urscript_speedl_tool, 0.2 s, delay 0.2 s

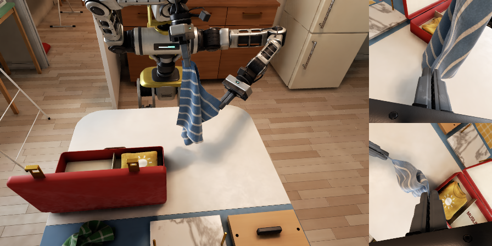R 25 417 737, 19 90 -40, -30 -34 -89, 2. L 165 612 758, -65 55 -52, -61 3 79, 2. Base. Camera 841, 2 68 73, 100 -3 0

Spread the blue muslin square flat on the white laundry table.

speedl(in_tool([-0.032, -0.027, 0.008, 0.15, -0.03, -0.18]), a=5) # right
rq_move(255) # right
speedl(in_tool([0.008, -0.012, -0.099, -0.10, -0.45, 0.25]), a=5) # left
rq_move(255) # left
set_base([0.000, 0.000, 0.00])
